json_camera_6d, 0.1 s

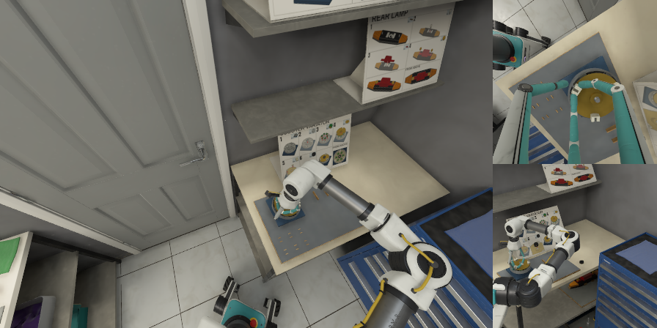R 155 214 857, -4 53 85, 62 -65 43, 24, tips 0 -22 199, 15 6 198, -15 6 198. Base. Camera 919, 0 -58 -82
{"arm": {"position": [0.155, 0.214, 0.857], "rotation": [-0.782, -0.546, 0.301, 0.622, -0.652, 0.433], "gripper": 0.024, "thumb": [0.000, -0.022, 0.199], "index": [0.015, 0.006, 0.198], "middle": [-0.015, 0.006, 0.198]}, "base": [0.000, 0.000, 0.000]}

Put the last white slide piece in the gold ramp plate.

{"arm": {"position": [0.155, 0.215, 0.858], "rotation": [-0.782, -0.540, 0.311, 0.622, -0.651, 0.435], "gripper": 0.009, "thumb": [0.000, -0.023, 0.199], "index": [0.007, 0.005, 0.196], "middle": [-0.007, 0.005, 0.196]}, "base": [0.000, 0.000, 0.000]}
